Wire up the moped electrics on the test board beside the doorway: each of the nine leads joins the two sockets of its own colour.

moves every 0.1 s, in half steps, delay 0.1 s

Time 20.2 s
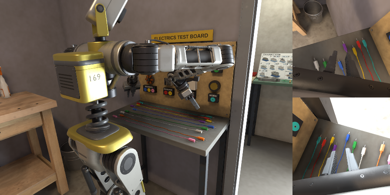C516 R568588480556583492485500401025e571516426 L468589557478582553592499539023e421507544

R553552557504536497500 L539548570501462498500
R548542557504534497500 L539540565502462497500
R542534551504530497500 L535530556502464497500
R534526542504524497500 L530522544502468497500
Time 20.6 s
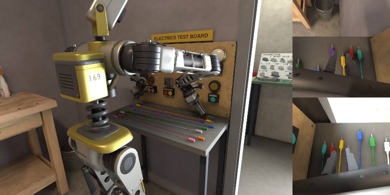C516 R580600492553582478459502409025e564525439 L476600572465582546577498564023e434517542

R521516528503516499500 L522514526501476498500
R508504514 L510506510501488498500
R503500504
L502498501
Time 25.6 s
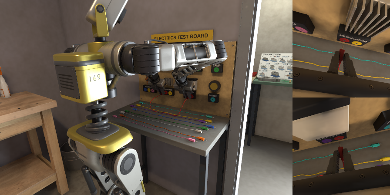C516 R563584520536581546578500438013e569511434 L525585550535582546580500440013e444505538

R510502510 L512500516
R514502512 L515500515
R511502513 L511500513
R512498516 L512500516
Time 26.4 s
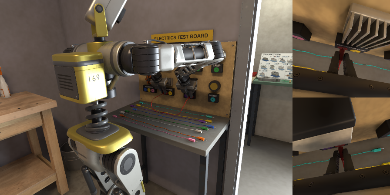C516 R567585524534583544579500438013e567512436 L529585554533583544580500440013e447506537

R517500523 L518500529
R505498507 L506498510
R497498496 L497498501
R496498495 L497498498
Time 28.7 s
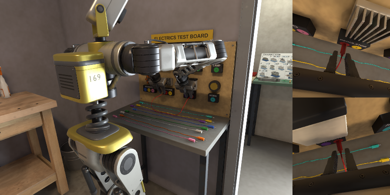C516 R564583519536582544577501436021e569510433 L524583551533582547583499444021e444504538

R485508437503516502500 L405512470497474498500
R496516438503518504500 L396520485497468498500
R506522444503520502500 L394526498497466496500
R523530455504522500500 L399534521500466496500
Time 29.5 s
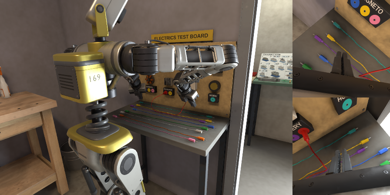C516 R568591499546580538556507418000e574516420 L486593554514581557599492486000e422508544

R560532524507518499500 L507530593506476490500
R557528529507516499500 L521526590508478490500
R556526531506514497500 L527522579507482492500
R548524529506512497500 L529518567504486493500
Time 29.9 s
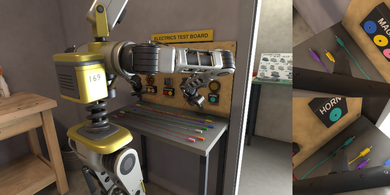C516 R582599503552578535544511411000e572521423 L486599574509578562599486504000e423514544

R538518526504510497500 L525512553504490493500
R524510518503506499500 L518506533505494496500
L508502514
R502500501
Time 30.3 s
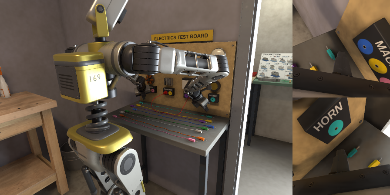C516 R590603509555576533538513408000e569525428 L491602585506575565597481512000e430519542

hold
hold
R503508504 L503508502500506500500
R507520508501500498500 L507522504499514502500
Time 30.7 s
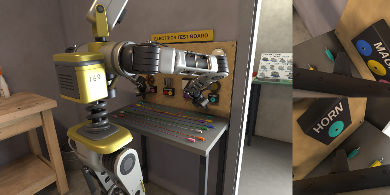C516 R590603509555576534537513408000e569525428 L492602586507575566597481512000e430519542

R507530508 L507532504499512502500
R504530505 L504532500
R502524501 L501524498500502500500
R500514500 L500514500
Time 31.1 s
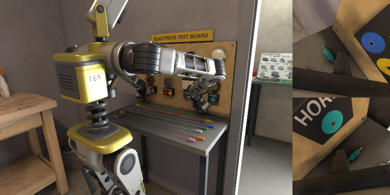C516 R592609510556576534537513408000e568529431 L493609586511576565598482505000e431522542

R491506491 L494506494
R483502477 L484502480
R476500468e511492481 L475500470
R473500467e511490481 L475498470
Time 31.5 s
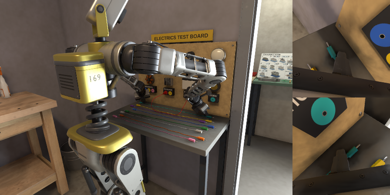C516 R589610507556576534538513408000e568529429 L491610583511575565598482505000e430523542

R481500476 L482498479
R492498489 L492498489
R500490496497508501500 L497492498499496502500
R499480497497516501527 L497484501499490502526
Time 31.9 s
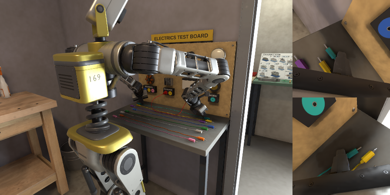C516 R586610503556576533537513408000e570528426 L487610579511576565598482505000e426522543

R496470500498524503500 L497478498496482503500
R492466498498532503500 L493476496494474503500
R491468500496536503500 L492480498494468503500
R488474500495536504500 L492488498494466503500
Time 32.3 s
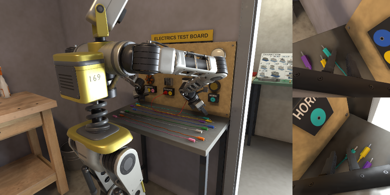C516 R585603502560578520517512402027e569526429 L486605579499578563597484521026e428520543

R488482500497534505500 L490496497493466505500
R489488499498536503500 L489498496494464506500
R490496497496536503500 L489500496495464504500
R493502496495536504500 L490500497494468503500
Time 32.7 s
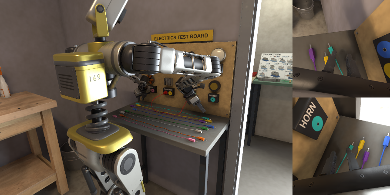C516 R582600502560580500487509401027e564526438 L484604578478580556586489549026e435521541

R498508492495536504500 L490502497494470503500
R502514488496536503500 L493500496494470503500
R506516485498534503500 L495500497495474504500
R509516484498532503500 L494500499496480503500
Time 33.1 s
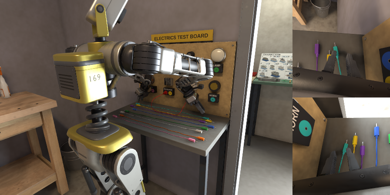C516 R582602500555581482461506408027e559530444 L482604578465582546574494567026e440524539

R506514490498524503500 L496500500497488501500
R502506497 L497500501
hold
hold
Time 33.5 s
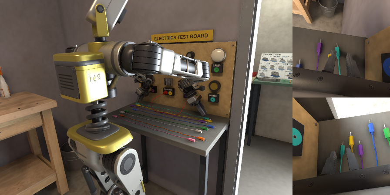C516 R583604498552582475451504413027e557531445 L481604578462582542570495571026e441524539

hold
hold
R504508497500506500496 L485510506501492503497
R506516494500512500500 L473520512501486503500
R506520494498512499500 L475524511
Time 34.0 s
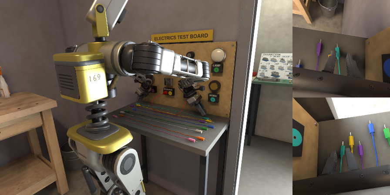C516 R584604498551582475450505414023e557532446 L480605578461582542569495573026e441525538

R506520494498510499500 L487524507
R506520497500506500500 L495520504
R504520497 L499514502500500500496
R501514498 L504508500
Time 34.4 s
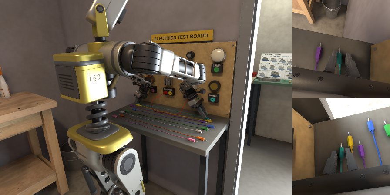C516 R585609497549582470443504418023e554535448 L477610580459582540566496575019e441528538

R500508500 L509504500
R502502501 L513502498
L512500495
hold
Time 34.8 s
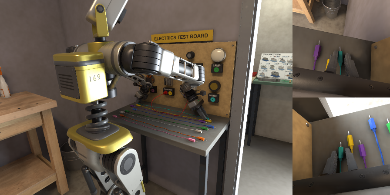C516 R585611497549582470443504418023e553536448 L478611580459582540566496575019e442529537

L504500497
R500500500500500500495
hold
hold
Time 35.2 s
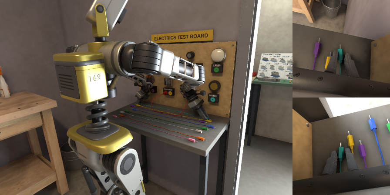C516 R585611497550582470444504418018e553536448 L479611579459582540566496575019e443529536

hold
R500502500500500500482 L499500502500500500481
hold
L500500500
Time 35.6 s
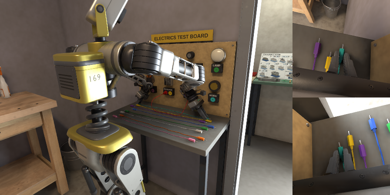C516 R585611497550582471444504418013e553536448 L479611579459582540566496575013e443529536

hold
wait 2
R492486502501494498500 L499484493500510500500
R483470506501484498500 L496466482498522499500
R476450502501478498500 L492452473497530496500e448446528
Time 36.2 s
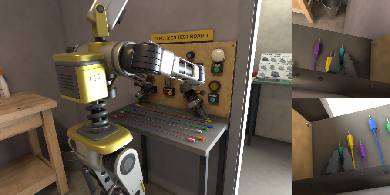C516 R585610497550582472445505417013e554535447 L479610579460582541568496573013e442528537

R469442494501474498500 L486448464497534496500
R467442477500468500500 L481446453497536498500
R462450461498464499500 L474446440496536500500
R458464449497462501500 L468452427494536499500
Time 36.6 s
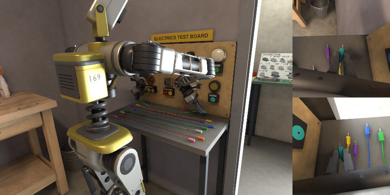C516 R578598496556581483463506407013e563527440 L477599571473583549584495554013e429516543

R455478441496462503500 L462462417493538501500
R459490434496464503500 L464472409493536501500
R465500428496466503500 L469480405493534501500
R469506423495468502500 L478490408495532502500
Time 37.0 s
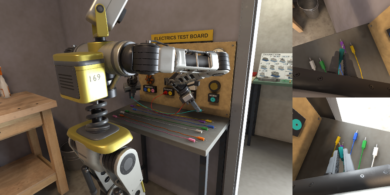C516 R569593483558581498491505401013e571521426 L469590554488586550596496529013e414509544

R470506422494470503500 L490496416495530502500
R475506426494472503500 L505498425495530502500e515494502
R478506433495474502500 L517496432496528500500
R481504444495476502500 L535492437497526498500
